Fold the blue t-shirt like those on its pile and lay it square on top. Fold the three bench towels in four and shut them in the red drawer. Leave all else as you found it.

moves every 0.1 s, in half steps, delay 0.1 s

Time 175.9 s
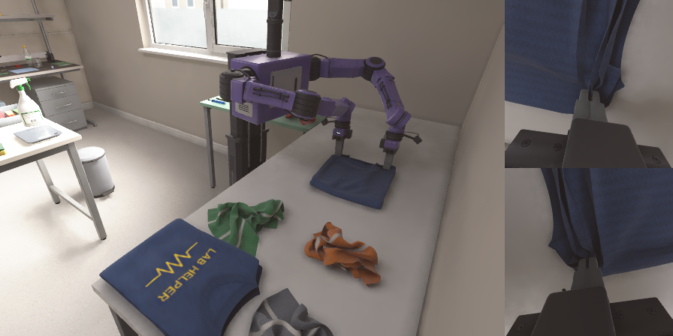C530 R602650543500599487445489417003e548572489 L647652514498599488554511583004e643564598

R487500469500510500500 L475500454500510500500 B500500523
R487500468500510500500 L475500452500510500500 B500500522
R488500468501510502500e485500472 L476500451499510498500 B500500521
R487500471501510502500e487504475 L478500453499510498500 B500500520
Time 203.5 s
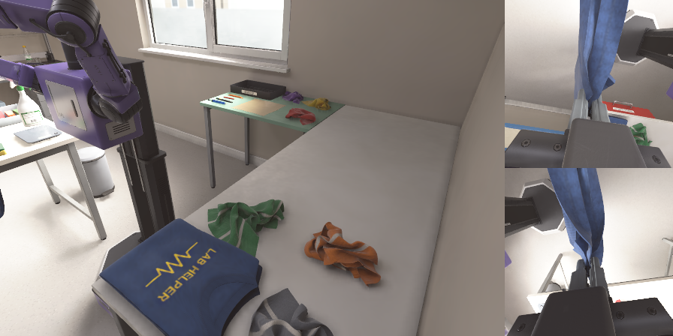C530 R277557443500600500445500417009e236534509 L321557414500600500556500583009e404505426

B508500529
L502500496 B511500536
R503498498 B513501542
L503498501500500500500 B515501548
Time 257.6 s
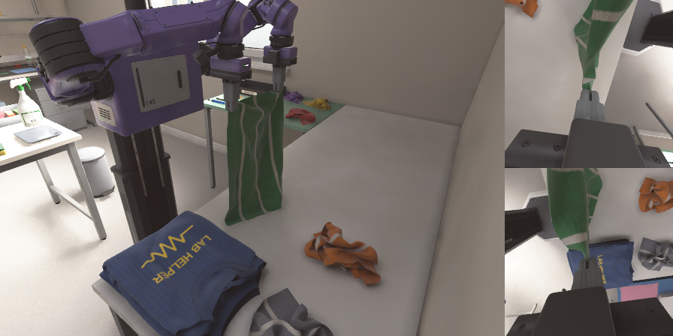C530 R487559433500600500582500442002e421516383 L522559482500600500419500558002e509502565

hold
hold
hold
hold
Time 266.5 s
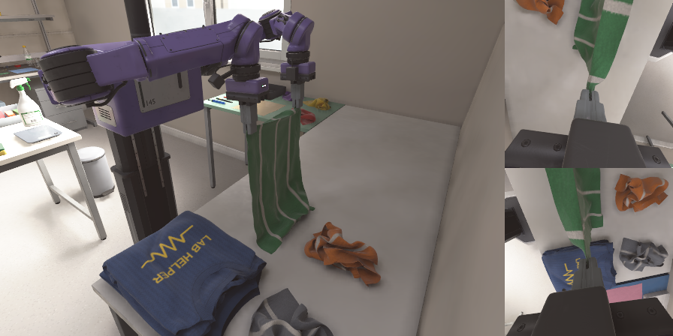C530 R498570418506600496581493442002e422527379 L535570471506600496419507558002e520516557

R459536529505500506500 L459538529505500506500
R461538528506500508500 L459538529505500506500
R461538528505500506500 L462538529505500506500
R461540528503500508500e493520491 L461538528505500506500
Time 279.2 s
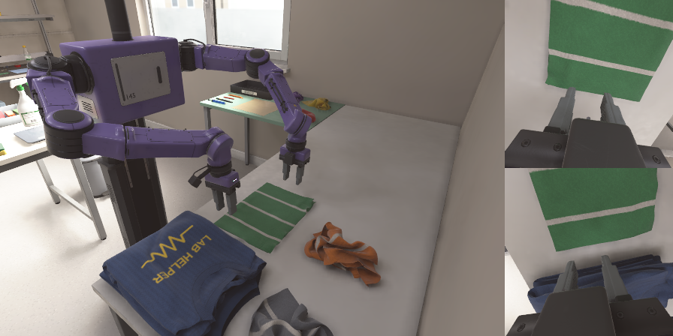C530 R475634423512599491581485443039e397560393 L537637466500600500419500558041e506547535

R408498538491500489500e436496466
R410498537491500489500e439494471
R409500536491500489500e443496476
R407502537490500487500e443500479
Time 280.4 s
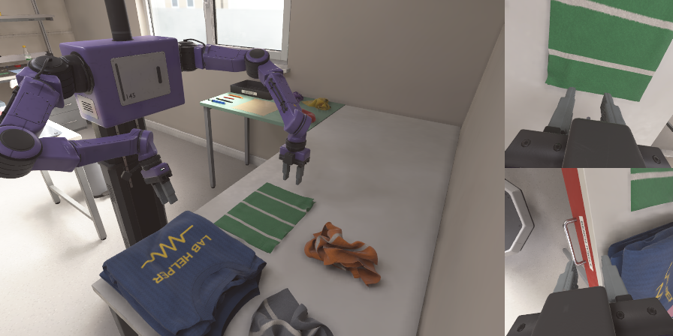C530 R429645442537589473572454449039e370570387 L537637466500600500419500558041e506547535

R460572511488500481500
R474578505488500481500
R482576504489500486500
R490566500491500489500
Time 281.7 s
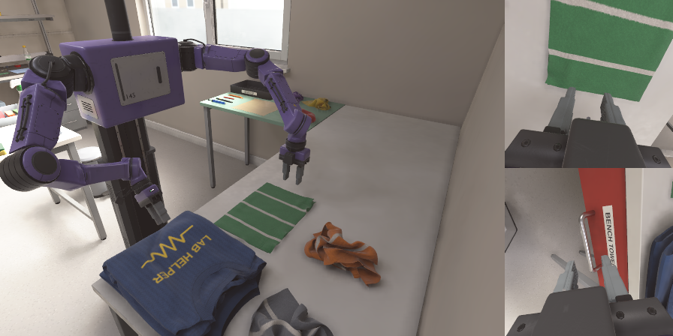C530 R424667443550579464564439454036e374581393 L537637466500600500419500558041e506547535

R524544479504500505500
R527548479504498505500
R527548479504498505500
R525544480
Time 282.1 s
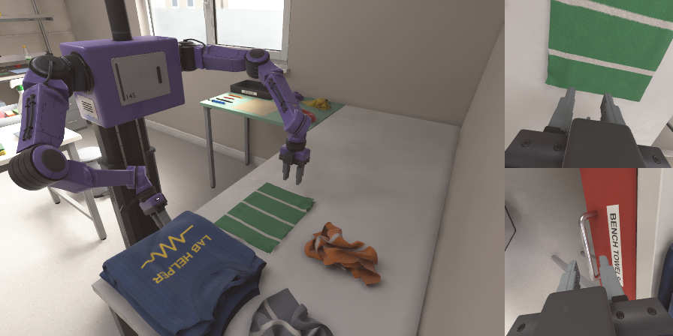C530 R428675439548581466566441453032e378581394 L537637466500600500419500558041e506547535

R522542483502500503500
R521538484501500502497
R519536485
R519532488
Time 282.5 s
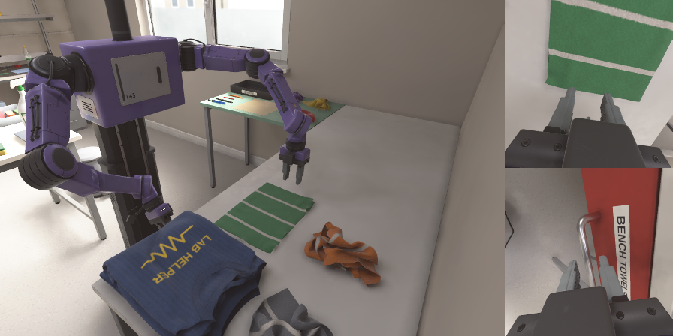C530 R432683436547582467567443453029e382582396 L537637466500600500419500558041e506547535

R515528491
R512522493
R508516494
R506510495
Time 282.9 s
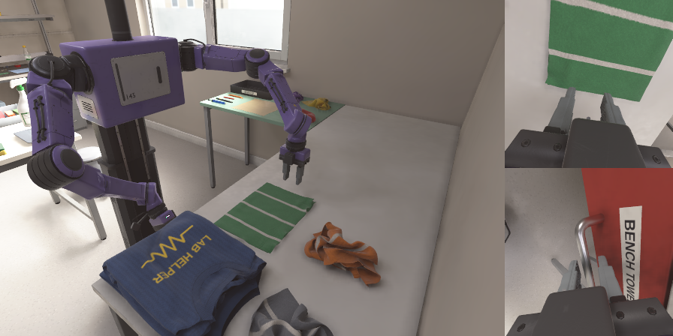C530 R435688434547582467567443453029e384583398 L537637466500600500419500558041e506547535

hold
hold
hold
R500500500500500500491
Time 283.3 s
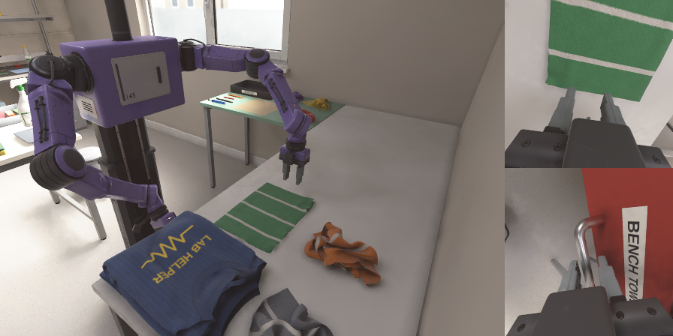C530 R436688434547582467567443453029e384584398 L537637466500600500419500558041e506547535

hold
hold
hold
R500500500500500500490
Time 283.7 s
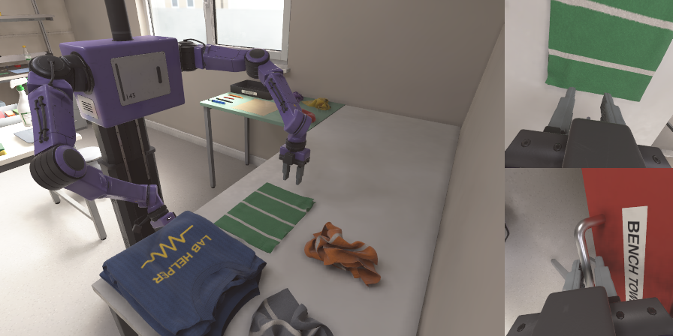C530 R436689433547582467567443453020e384584398 L537637466500600500419500558041e506547535

hold
R502498499500500500494
R502498499500500500494
R502498499500500500494
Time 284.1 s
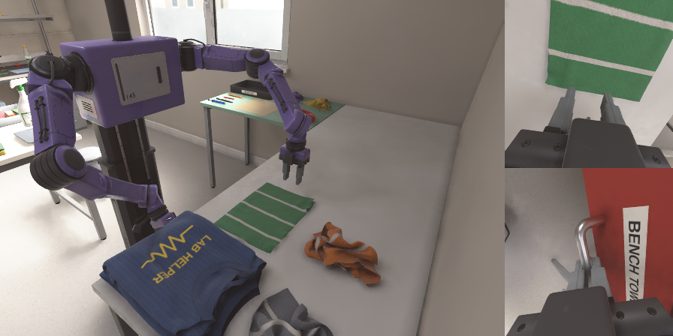C530 R435689434547582467567443453012e384584398 L537637466500600500419500558041e506547535

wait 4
R500498500
hold
R497498502
R494498502
R491498505
R488498507
R486498508
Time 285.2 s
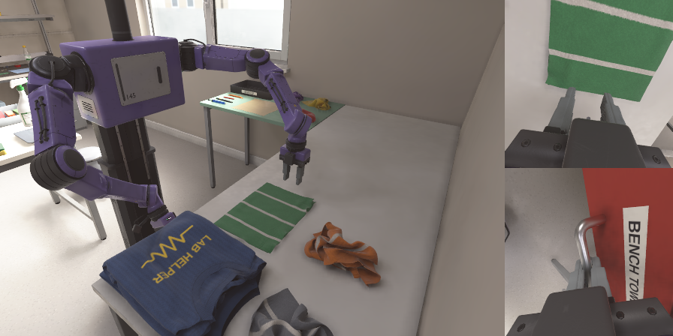C530 R435689434547582467567443453012e384584398 L538637466500600500419500558041e506547536

R485498509
R483498511
R481498512
hold
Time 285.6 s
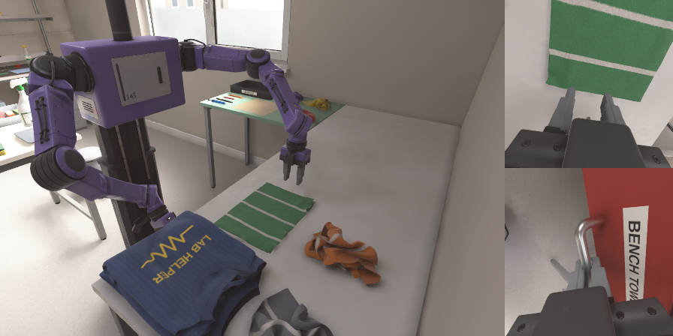C530 R435689434547582467567442453012e384584398 L538637466500600500419499558041e506547536

hold
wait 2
R483498511
R481498512e487508500
R480498513e487508500
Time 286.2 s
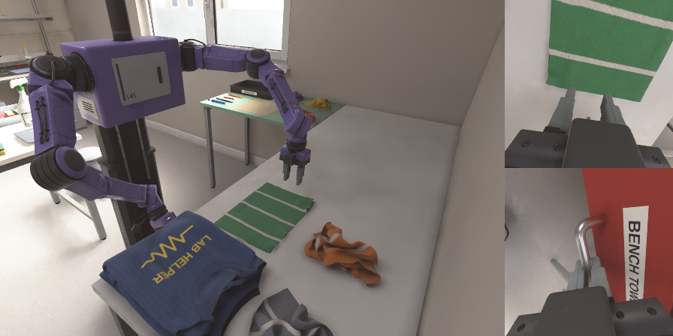C530 R435689434547582467567442453012e383584399 L538637466500600500419499558041e506547535

R480498513
R480498513
R480498513
R478498514
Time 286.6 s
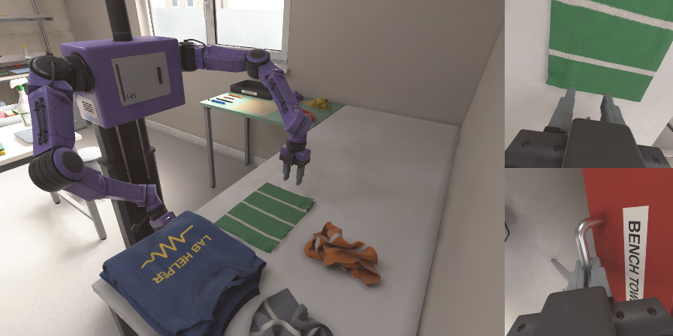C530 R434689434547582467567442453012e383585399 L538637466500600500419499558041e506547536

hold
hold
R483498511
hold
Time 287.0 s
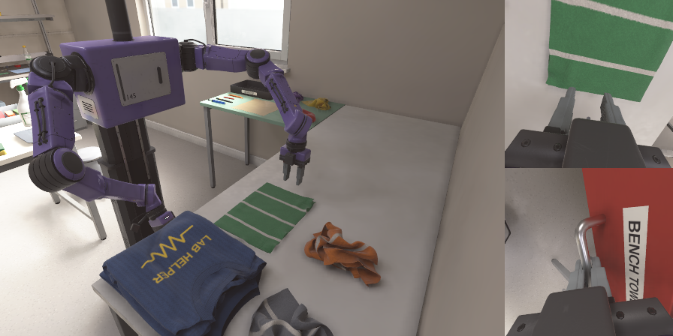C530 R434689435547582467567442453012e382585399 L538637466500600500419499558041e506547536

hold
R481498512
hold
R480498513
R480498513
R478498514
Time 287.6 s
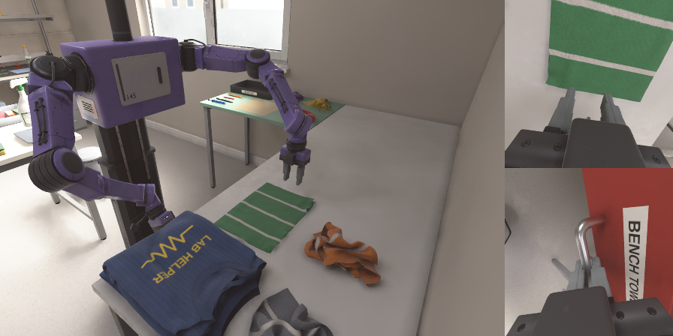C530 R433689435547582467567442453012e382585399 L538637466500600500419499558041e506547536

hold
R480498513
R480498513e504498502
Re507498502
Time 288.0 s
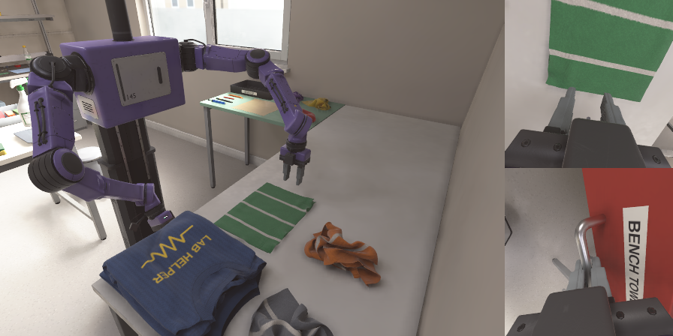C530 R432689436547582467567442453012e382585399 L538637466500600500419499558041e506547536

hold
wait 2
R483498511
R481498512e508498501
R480498513e514496502
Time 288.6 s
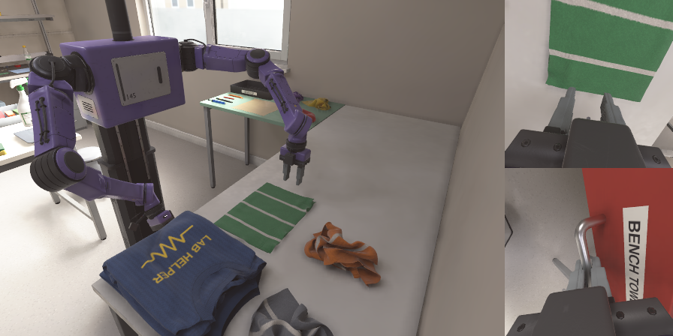C530 R432689436547581467567442453012e384585399 L538637466500600500419499558041e506547535

R480498513e515494503
R480498513e508498504
R480498513
R480498513
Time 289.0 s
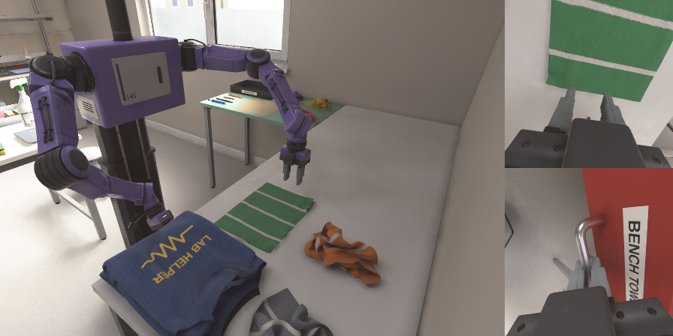C530 R431689437547581467566442453012e386584399 L538637466500600500419499558041e506547535

R480498513
hold
hold
hold
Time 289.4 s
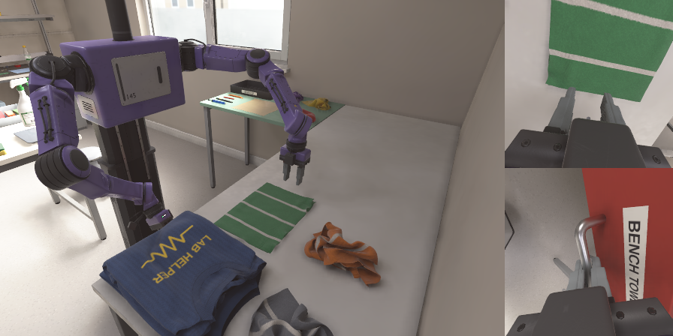C530 R430689437547581467567442453012e386584399 L538637466500600500419499558041e506547535

R483498511
R481498512
R480498513
R480500513e510498503
R480500513e515496503
R480498513e518494504
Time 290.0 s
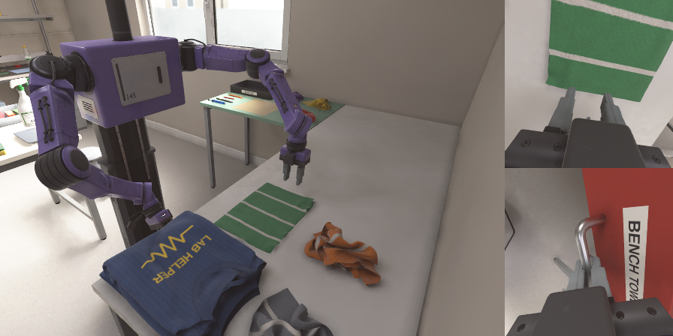C530 R430689438547581467566442453012e387584400 L538637466500600500419499558041e506547535

hold
R481500512
hold
hold
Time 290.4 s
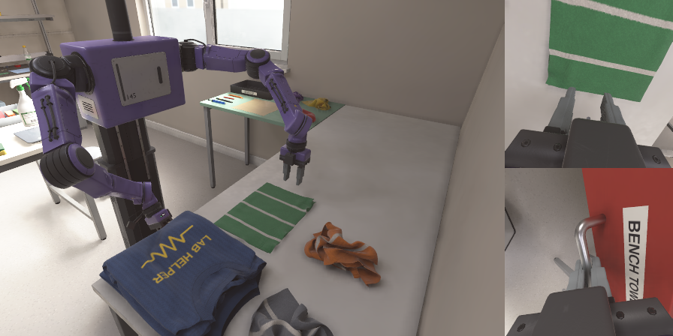C530 R429689438548581467566442453012e389583400 L538637466500600500419499558041e506547535

R478500514
R474500518
R464500525502500503500e504504505
R456500529504500505500e513500507
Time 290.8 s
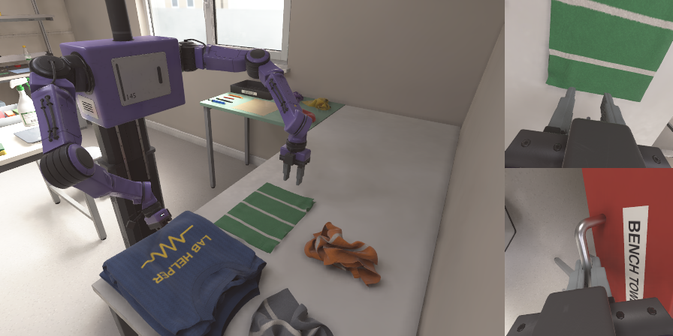C530 R428689439548581466566442453012e389584400 L538637466500600500419499558041e506547535

R449500535505500506500e512502509
R445500537505500506500
R441500541505500506500e502510509
R441500541506500508500e511506511
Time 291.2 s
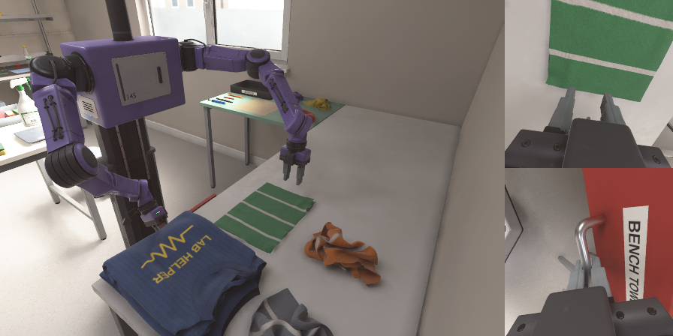C530 R422689443546583467567444452012e390584402 L538637466500600500419499558041e506547535

R441500541506500508500e511506511
R441500541507500509500e499510508
R441500541507500509500
R441500541507500509500
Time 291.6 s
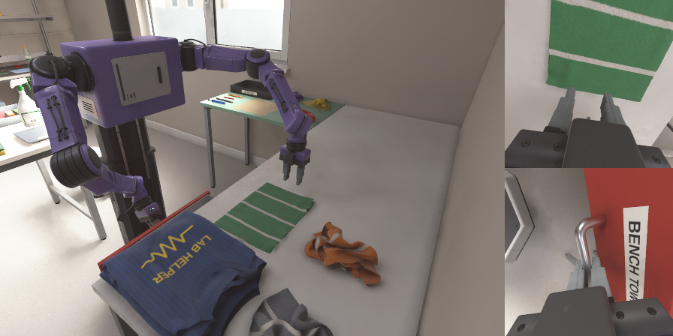C530 R415689449543585469569447451012e391586404 L538637466500600500419499558041e506547535

R439500539507500509500
R439500539506500508500
R439500539506500508500
R438500541507500509500
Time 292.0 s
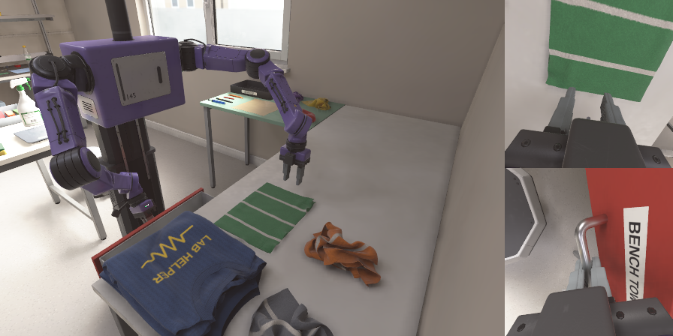C530 R407689454540587471571450450012e389588405 L538637466500600500419499558041e506547535

R439500539507500509500
R438500541507500509500
R439500539507500509500
R439500539507500509500e495516514
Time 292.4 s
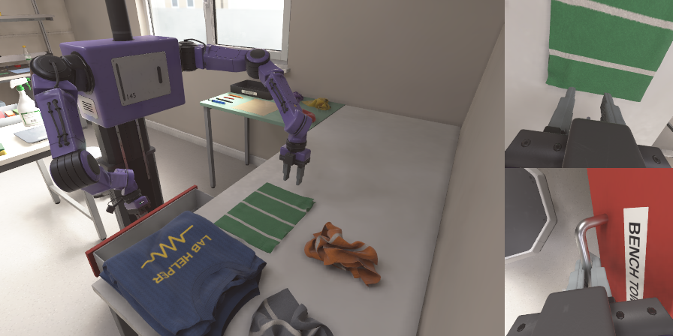C530 R400689460537589474573454449012e387591407 L538637466500600500419499558041e506547535

R443500537507500509500e509512518
R446500535506500508500e509512518
R455500527506500508500
R462500522
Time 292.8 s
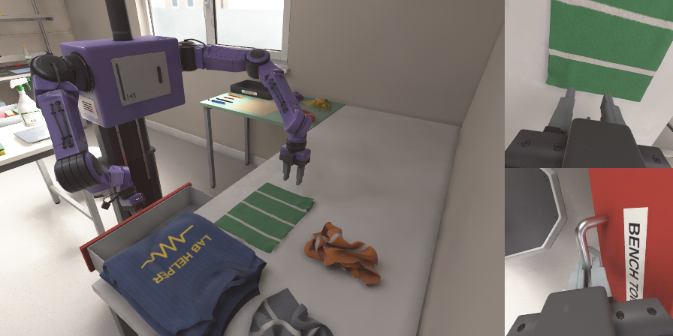C530 R393689464534591476574458448012e388593409 L538637466500600500419499558041e506547535

R471500515
hold
hold
hold
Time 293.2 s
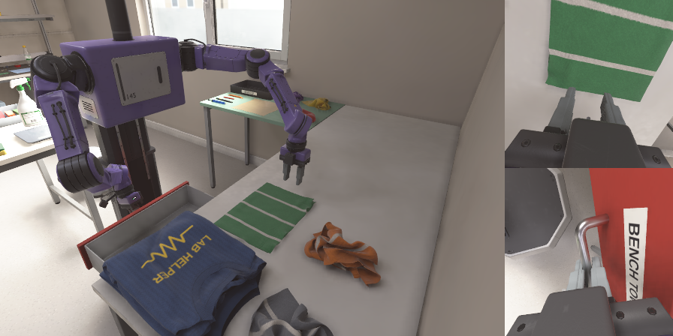C530 R391689466533591477575459447012e388594410 L538637466500600500419499558041e506547535

R482500509
R477500510504500505500
R473500514
R469500516503500508500
R466500519503500508500
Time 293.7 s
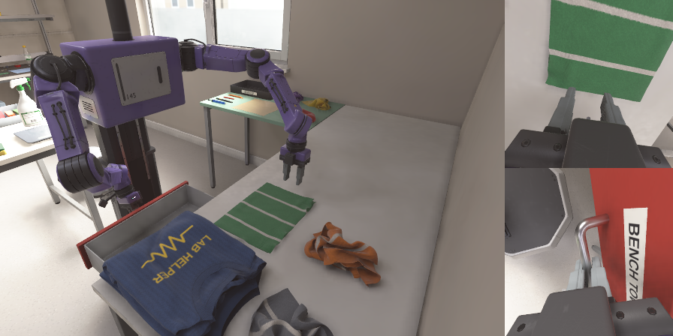C530 R389689467533592477575460447012e388594410 L538637466500600500419499558041e506547535

R465500520505500509500
R465500520
R466500519505500506500
R469500516505500506500
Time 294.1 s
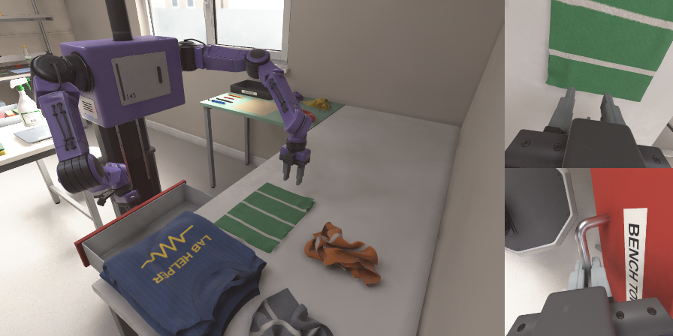C530 R386689469530593479576463447012e387595411 L538637466500600500419499558041e506547535

R474500512
R477500510
hold
hold
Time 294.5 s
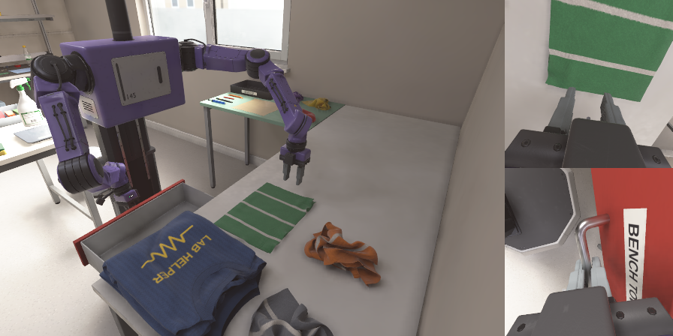C530 R385689470530593479576464446012e387595411 L538637466500600500419499558041e506547535

hold
R481500508
R477500510504500505500
R473500514
R469500516505500506500
R466500519505500509500
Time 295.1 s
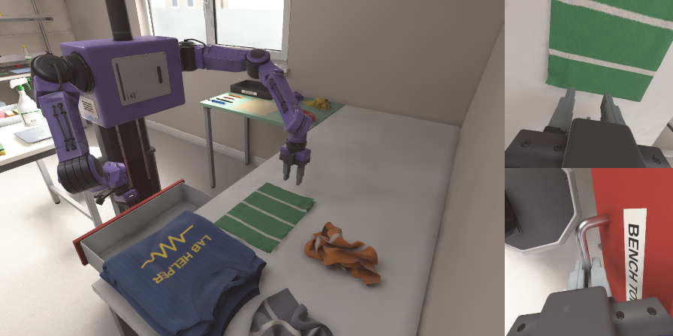C530 R384689471529594480576465446012e387596411 L538637466500600500419499558041e506547535

R465500520
R465502520505500509500
R466502519
R469502516505500506500
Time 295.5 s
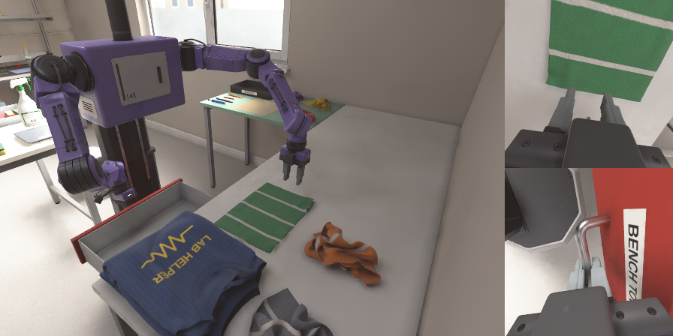C530 R381689473527595481577467445012e386597412 L538637466500600500419499558041e506547535

R473502514
hold
hold
hold
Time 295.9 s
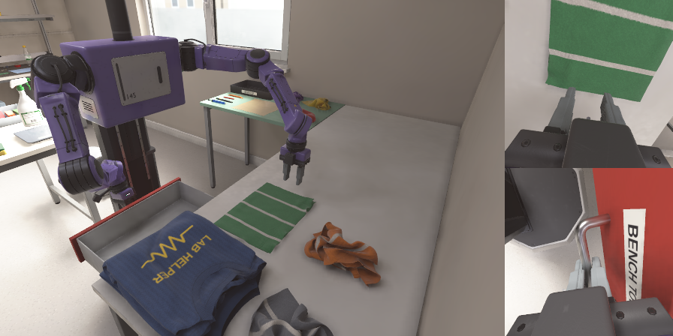C530 R380689474526595482578468445012e386597413 L538637466500600500419499558041e506547535

R484502505
R487502503
R490502500
R493502498
R496500495
R498500494501502504510
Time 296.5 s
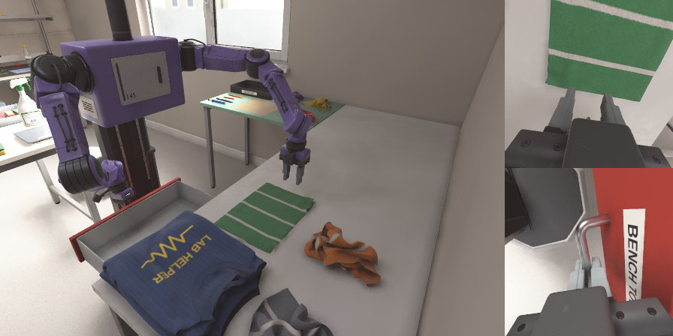C530 R380689474525595483578469445012e386597412 L537637466500600500419500558041e506547535

R498500494501502504503
R496500495500502503516
hold
R496496498500500500519
